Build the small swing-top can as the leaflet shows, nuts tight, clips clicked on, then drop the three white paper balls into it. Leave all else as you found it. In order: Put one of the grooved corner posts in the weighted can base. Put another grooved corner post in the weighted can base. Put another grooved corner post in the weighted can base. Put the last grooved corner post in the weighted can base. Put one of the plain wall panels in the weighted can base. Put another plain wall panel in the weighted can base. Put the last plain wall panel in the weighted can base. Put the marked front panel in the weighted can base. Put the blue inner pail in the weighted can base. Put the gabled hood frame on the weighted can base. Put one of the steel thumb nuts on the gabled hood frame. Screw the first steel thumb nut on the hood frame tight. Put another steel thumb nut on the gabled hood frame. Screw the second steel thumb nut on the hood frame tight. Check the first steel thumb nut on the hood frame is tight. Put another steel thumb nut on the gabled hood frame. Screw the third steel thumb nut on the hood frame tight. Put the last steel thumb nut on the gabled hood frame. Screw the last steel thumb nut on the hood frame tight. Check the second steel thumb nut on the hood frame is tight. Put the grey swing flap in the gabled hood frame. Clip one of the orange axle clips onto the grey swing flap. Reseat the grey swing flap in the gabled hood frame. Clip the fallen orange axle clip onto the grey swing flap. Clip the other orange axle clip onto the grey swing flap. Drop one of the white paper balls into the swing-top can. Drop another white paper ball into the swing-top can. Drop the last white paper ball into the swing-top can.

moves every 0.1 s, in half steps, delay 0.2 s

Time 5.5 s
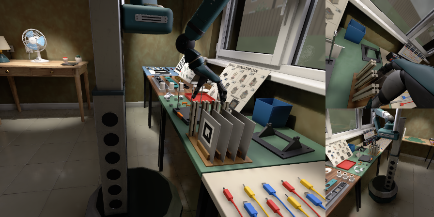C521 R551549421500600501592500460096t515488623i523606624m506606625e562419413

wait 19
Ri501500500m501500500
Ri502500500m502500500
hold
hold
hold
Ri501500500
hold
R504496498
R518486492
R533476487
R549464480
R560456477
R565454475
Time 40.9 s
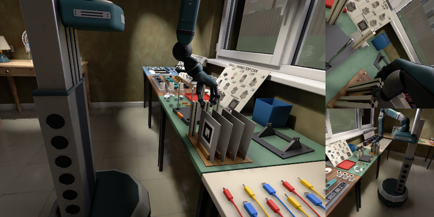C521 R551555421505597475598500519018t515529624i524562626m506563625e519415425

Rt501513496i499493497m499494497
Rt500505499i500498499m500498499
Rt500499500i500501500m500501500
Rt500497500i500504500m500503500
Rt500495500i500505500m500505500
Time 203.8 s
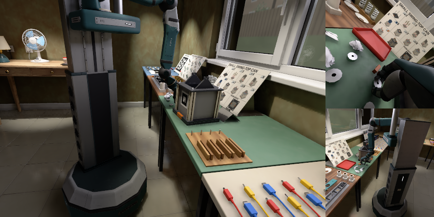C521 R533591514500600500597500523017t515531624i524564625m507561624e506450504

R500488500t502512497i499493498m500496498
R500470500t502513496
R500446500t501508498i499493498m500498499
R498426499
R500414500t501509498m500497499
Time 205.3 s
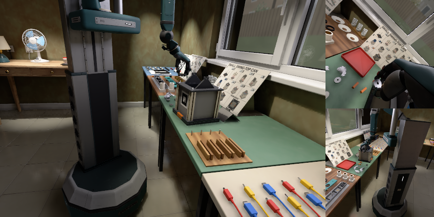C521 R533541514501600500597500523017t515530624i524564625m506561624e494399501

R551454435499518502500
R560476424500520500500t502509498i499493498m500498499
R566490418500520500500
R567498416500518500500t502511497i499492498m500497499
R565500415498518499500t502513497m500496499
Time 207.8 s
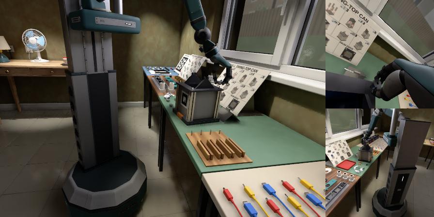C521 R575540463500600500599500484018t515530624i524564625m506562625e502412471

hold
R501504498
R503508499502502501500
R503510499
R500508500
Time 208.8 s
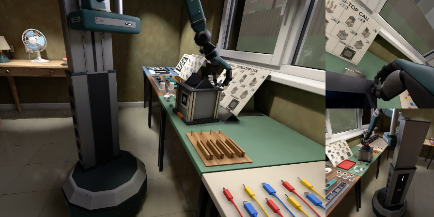C521 R575542462500600500599500483018t515529624i524564625m506561625e502414471

R500500500
hold
hold
R500504500
R500506500
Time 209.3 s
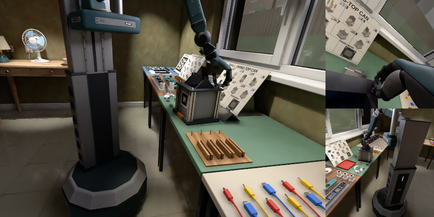C521 R576543462500600500599500483018t515529624i524564625m506561625e503414471

R500506500
R500506500
hold
Rt501511497
Rt501510498i499494499m500498499
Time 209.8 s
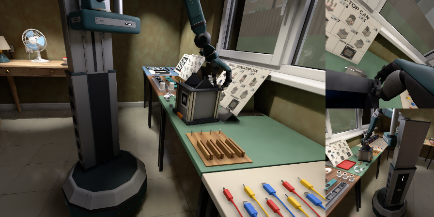C521 R576544462500600500599500483018t515529624i524563625m506561625e503416471

Rt501510497
Rt501508498i499495499
R499502502t500503499i500498499m500499500
Rt500499500i500501499m500501500
Rt500497500i500503500m500503500
Rt500495500i500505500m500505500
Rt501494500i500506500m500508500
Rt501496500i500504500m500507500
Rt501496500
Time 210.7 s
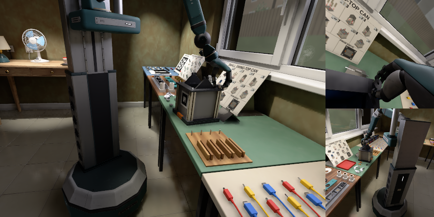C521 R576545463500600500599500483024t514527624i524566625m506564625e503416471

R498496499m500501500
R498478499m500500501
R498460499496494502500t500497501
R501462498476462514500t500500501
R500476496455426525500t500501500
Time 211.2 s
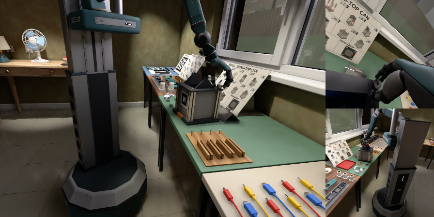C521 R575543463500600500599500483033t515522624i524570625m506571625e502414471

R500486496450408531500t500502500
R502490497451404532500
R502494497456402532500
R502496497460400530500
R504496498465398528500
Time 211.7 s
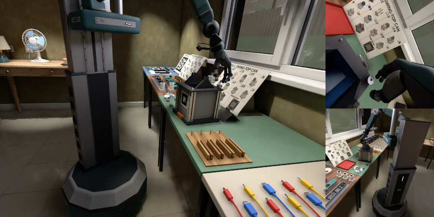C521 R575536460491593465591521534033t515523624i524570625m506571626e501411473

R505496499468396528500
R505498499472394528500
R505498499478394526500
R505498499482396527500
R504500500488396525500
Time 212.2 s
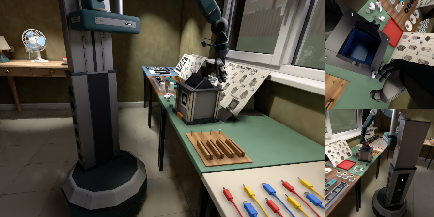C521 R577535459523575438510562578032t515523625i524570625m506571626e503415476

R503506502492396526500
R505512503497402521500
R503520502499440513500
R502522501500486504500
R498514499500546500500
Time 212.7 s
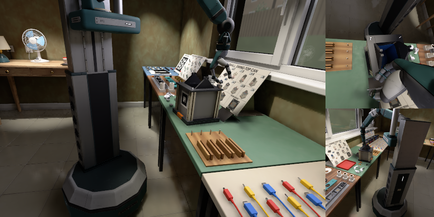C521 R580536461554579470432562540032t515523625i524570625m506571626e505421476

R499512495500594500500
R500510496500614500500i500502501
R499510497499620497500m500505501
R499510497499620497500i500503501
R499508497499620497500i500505501m500506502
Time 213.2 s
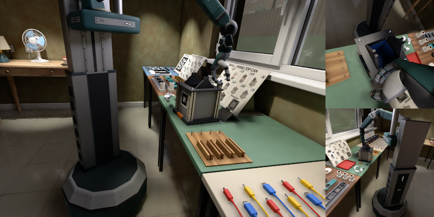C521 R578538460532580450456560567029t515523625i524568625m507567624e506427476

R497508498499620497500m500506502
R498508499498620499500i500506501m499507502
R497508501500620500500i501507501m499507502
R497508501500620500500m499508502
R496508502500620500500i501508502
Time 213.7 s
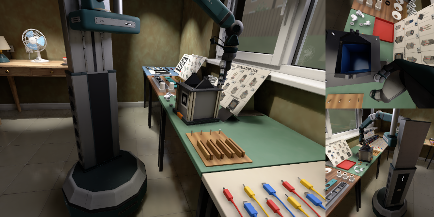C521 R575538459475580445533560573029t515523625i523567625m507568624e507433474

R498510503500620500500m500508503
R500510504500620500500i501508501m500508503
R500510504500620500500i502509501m500508503
R500510504500620500500
R500510504500620500500i502509501m500509503
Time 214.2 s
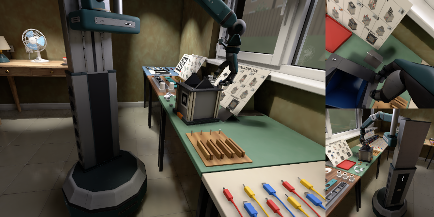C521 R573538463440580504579560494030t515523625i523568625m506569625e507433471

R501510505500620500500i502509501
R500512507500620500500i502509501m501509503
R503512506501618503500i502509501
R503514506501620503500
R506514506500620500500
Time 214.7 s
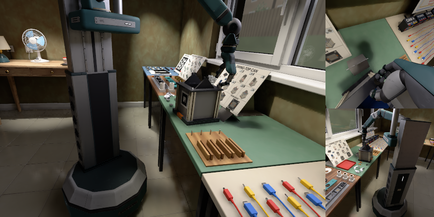C521 R576537465478580556531560426032t515523625i524570625m506571625e505425469

R506514506500618500500
R509514505500618500500i501507501m502506502
R507516504500618500500
R508516502500620500500i501505501m501505502
R508514502500612500500
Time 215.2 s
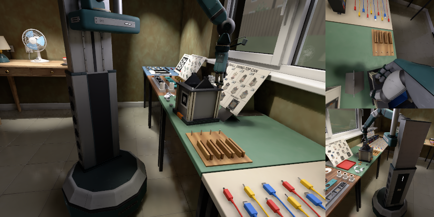C521 R578537464534580549454560434034t515523625i524572625m506572626e504420471

R507506504500570500500m500504502
R505496503500518500500i500504501
R502496504499458497500m499503501
R500498504499410497500i499501500m499501500
R498500503501388498500m499499500
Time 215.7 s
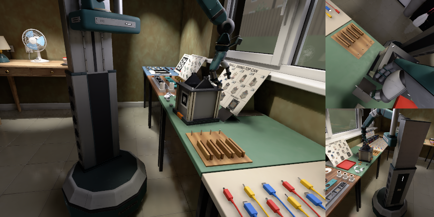C521 R580537463559581508420559490036t515523625i525574626m507574627e505420474

R498502503500384500500i499498500m500496499
R496500502500382500500i500496499m500495498
R495500501501382498500i500496499
R496500500501384498500i500496499
R495500501500384500500i500498500
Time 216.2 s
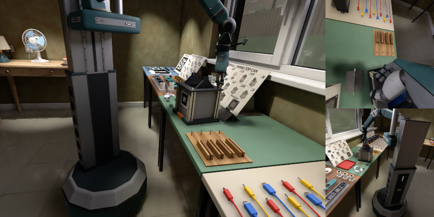C521 R578536466525580554465560428035t515523625i524574626m507572626e504421471

R496500500500382500500
R495500497500382500500
R495500497501384498500
R495500497501392498500
R498500496500432500500
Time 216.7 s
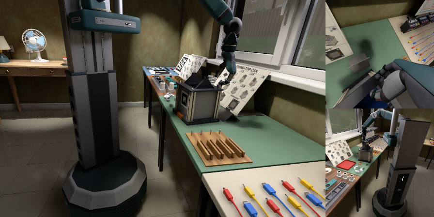C521 R575536465463580548548561437032t515523625i524570626m507570625e506426469

R498500499500476500500
R500500500500496500500
R500500500
hold
R500500500500492500500
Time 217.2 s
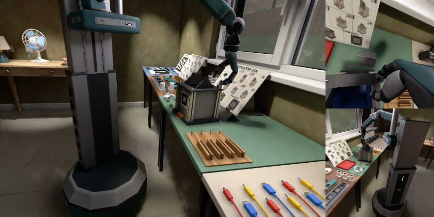C521 R573536464444580523574560470032t515523625i524570626m507570625e506429470

R499500497500452500500
R498500496500408500500
R500500496500388500500
R500500496500384500500
R501500494500382500500
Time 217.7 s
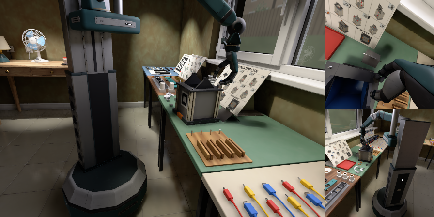C521 R573536463440580502580560498032t515523625i524570626m507570625e507431471

R503498495500382500500
R504500498500384500500
R504500498500384500500
R504500498500382500500
R504498500500382500500
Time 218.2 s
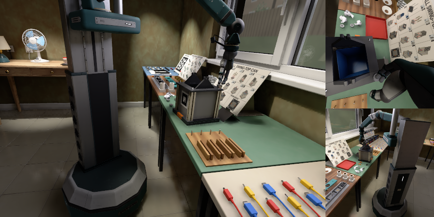C521 R575537459472580447538560570032t515523625i524570626m507570625e507431474

R503500502500384500500
R506500501500384500500
R503504502499384502500
R503506502499392502500
R502512501500432500500
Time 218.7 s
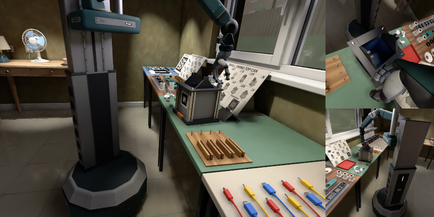C521 R579537460535580451454560565032t515523625i524570626m507570625e506424476

R500512500500484500500
R499512497500546500500
R500512496500594500500i500502500m500503501
R499510497500614500500
R499510497500618500500i500504501m500505502
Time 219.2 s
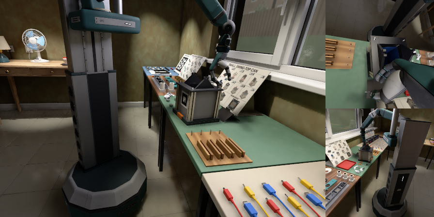C521 R580538461553580471430560538030t515523625i524568625m506568624e506424476

R498510496498620499500m500505502
R498508496499620497500i500506501m500506502
R498508499499620497500m500507502
R497510501500620500500i500507501
R496510502500620500500i500507501m500507503
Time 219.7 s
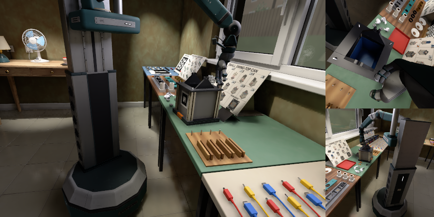C521 R576538459494580440507560580029t515523625i523567625m507567624e507431475

R496508502500620500500i501508501m499508503
R496510502500620500500
R496510502500620500500i502508501m499509503
R498510503500620500500
R500510504500620500500
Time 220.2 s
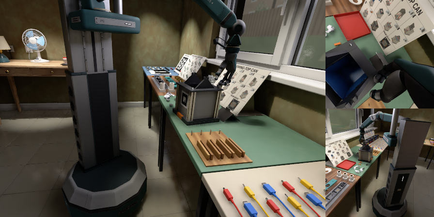C521 R574538461447580472571560537030t515523625i523569625m506568625e507434472

R500510504502620501500i502509502m501510503
R500512504501620503500
R501512505501620503500
R502512508501620503500i501509501m501510502
R503514506502620501500
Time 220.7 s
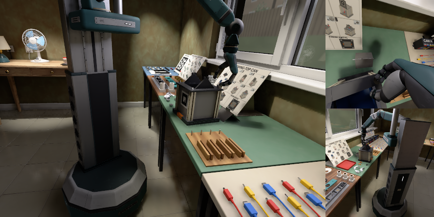C521 R574538464456580540560560446031t515523625i524569625m506569625e506429469

R503514506500620500500
R504514505501620503500
R506516506501618503500m502507503
R507516504500620500500
R507516504500620500500i502506501
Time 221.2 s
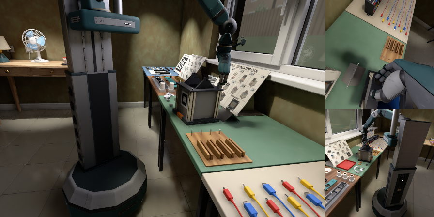C521 R577537465517580558478560423033t515523625i524571625m506572625e505422470

R508516502500618500500m501505503
R510516503500610500500m500505502
R510506503500572500500i501505501m500504502
R508498502500520500500i501504501
R505498503499456497500i500503500m499503501
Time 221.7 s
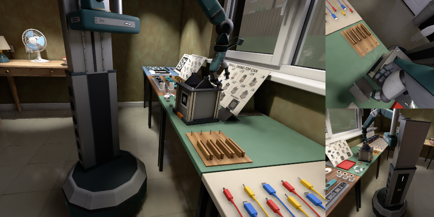C521 R579537463557580518424560476034t515523625i524573626m508573626e505420474

R502500504499408497500i499500500m499500500
R498500503501388498500i499499500
R496502502500384500500i499496500m499498499
R496500502500382500500i499496499m500496498
R496500502500384500500i500496499m500496498
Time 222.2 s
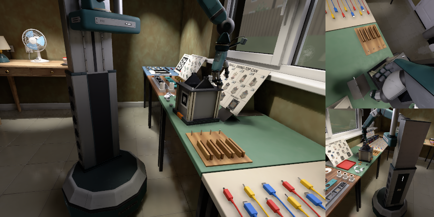C521 R580537465547580538437560450037t515523625i524575626m507575627e504420472

R495500501501384498500i500498499
R493500500500382500500i500499500
R496500500500382500500
R495500497500384500500
R495500497501384498500
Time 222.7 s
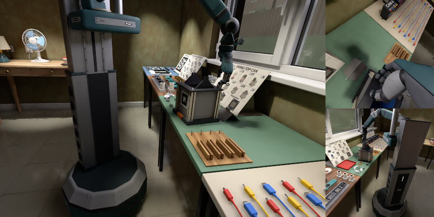C521 R576537466487580559517560422033t515523625i524570625m506571625e505424470

R495500497501392498500
R499500497500432500500
R498500499500476500500
R498500499500496500500
R500500500
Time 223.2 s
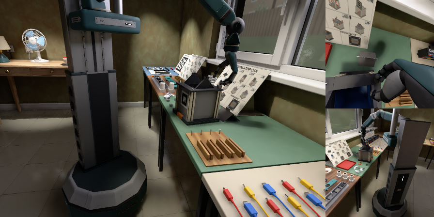C521 R573537464445580526572560466032t515523625i524570625m506571625e506429470

hold
R500500500500492500500
R499500497500452500500
R498500496500408500500
R500500496500386500500
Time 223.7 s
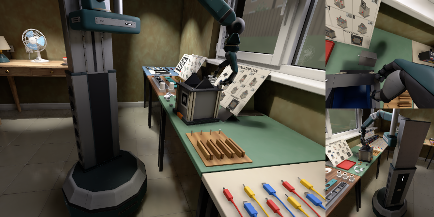C521 R573537464444580521574560472032t515523625i524570625m506571625e506430470

R501500494500382500500
R501500494500384500500
R502500497500384500500
R504500498500382500500
R504500498500382500500
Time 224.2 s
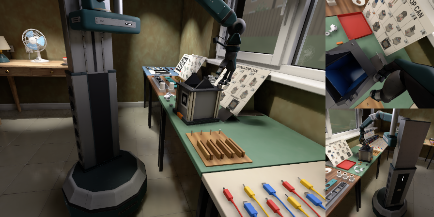C521 R574537460451580464564560547032t515523625i524570625m506571625e507432473

R504498498500384500500
R505498499500384500500
R503500502500384500500
R505500503500382500500
R503504502499382502500
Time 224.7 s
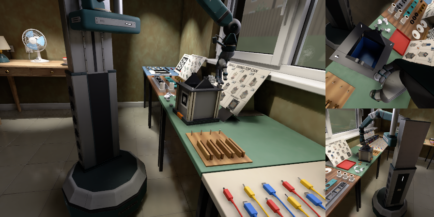C521 R577537459504580440495560580032t515523625i524570625m506571625e507427476

R503508502499392502500
R502512501500432500500
R500512500500484500500
R499512497500546500500
R500512496500594500500
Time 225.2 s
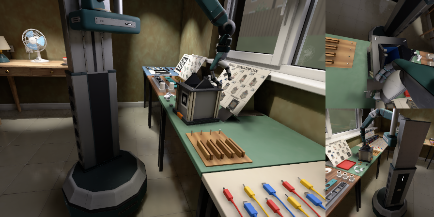C521 R580538461554580474428560534031t515523625i524569625m506569625e506423475

R500510496500616500500i500503501m500503502
R499510497500620500500i500504501m500504502
R498510496499620497500i500505501m500505503
R498510496499620497500i501506501
R498510499500620500500i501507501m500507503
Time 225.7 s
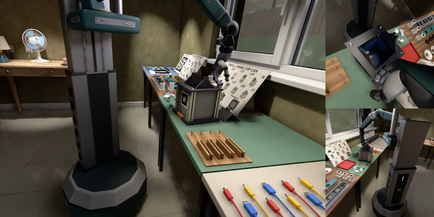C521 R578538459526580446464560572029t515523625i523567625m507567624e507428476

R498510499500620500500i501508501
R497510501500620500500m499508502
R496508502500620500500i501509501m499510502
R496510502500620500500i501509501
R498510503500620500500i501509501m499510502
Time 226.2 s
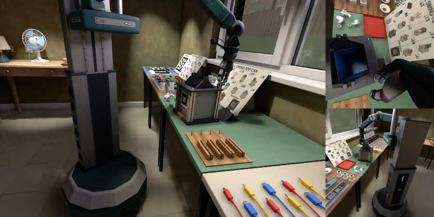C521 R574538460463580452548560564028t515523625i523567625m507567625e507434473

R500510504500620500500i502510502
R500510504500620500500m500510503
R500510504500620500500m500510503
R500512504502620501500i502510501m501510503
R501512505501620503500i502511501
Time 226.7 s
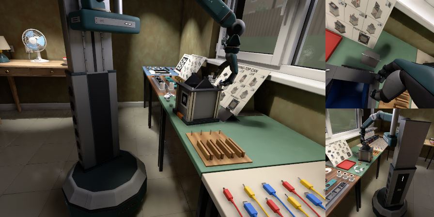C521 R573538463443580517577560477031t515523625i523569625m506569625e507432470

R503512506501620503500
R503514506501620503500
R503514506501620503500
R506516506500618500500m501508503
R507516504500618500500m502507503
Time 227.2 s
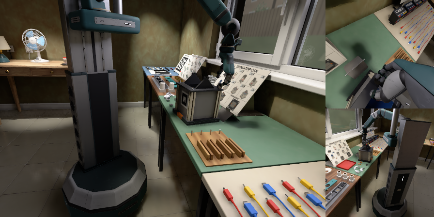C521 R576538465491580559513560421033t515523625i524571625m506571625e505424469

R507516504500620500500
R509516505502620501500
R508518502500620500500i501506501m501506503
R509516501500610500500
R510508503500570500500i501505501m500505502
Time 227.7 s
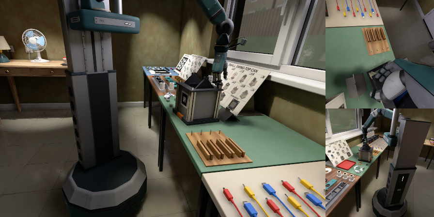C521 R579537464549580535435560453034t515523625i524573625m507573626e504420472

R510498503500518500500m500504502
R507498504499458497500i500502501m499502501
R502500504499410497500i499500500m499500500
R498502503501388498500i499498500m499499499
R498502503501382498500i499497500m500496498
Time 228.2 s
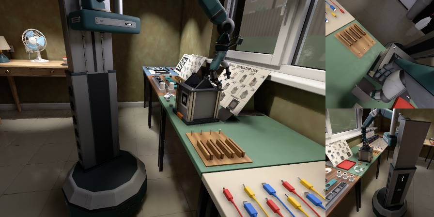C521 R580537463558580515422560480038t515523625i525576626m507576628e505420474

R498502503501382498500i499496499m500496498
R496500502500384500500i500496499m500496499
R496500500500384500500i500497499
R494500499500382500500
R496500500501382498500
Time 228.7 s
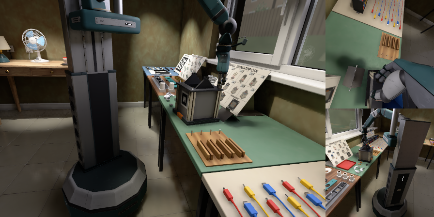C521 R578537466514580559481560422034t515523625i524572626m507572626e505422470

R494500499500384500500
R495500497500384500500
R496500495500390500500
R499500497500432500500
R498500499500476500500
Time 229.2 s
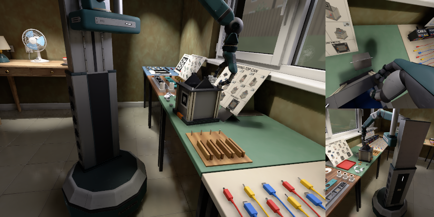C521 R574537465458580544555560442032t515523625i524571625m506570626e506428470

hold
hold
R501500498500452500500
R499500497500402500500
R499500497500386500500
